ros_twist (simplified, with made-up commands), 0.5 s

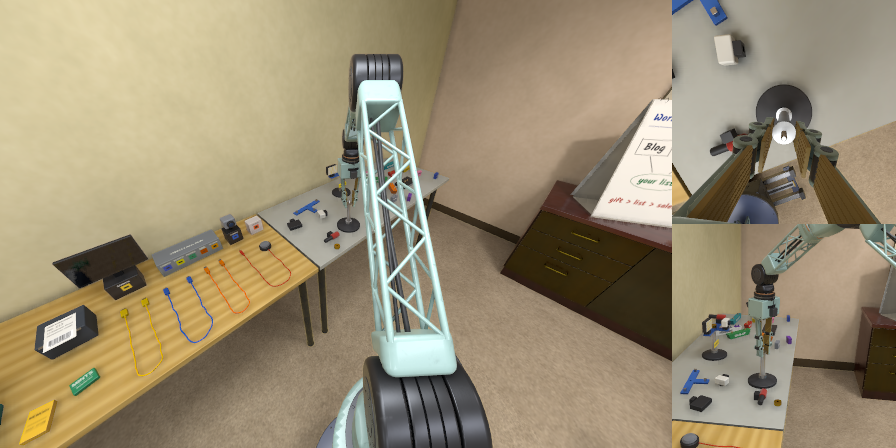R 744 -624 161, 0 0 -100, -51 -86 0, 32. Camera 43 150 812, 57 -55 -61, -69 -72 0

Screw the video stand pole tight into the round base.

twist: {linear: {x: 0.000, y: 0.000, z: 0.000}, angular: {x: 0.00, y: 0.00, z: 0.00}}
gripper: {position: 0.046}
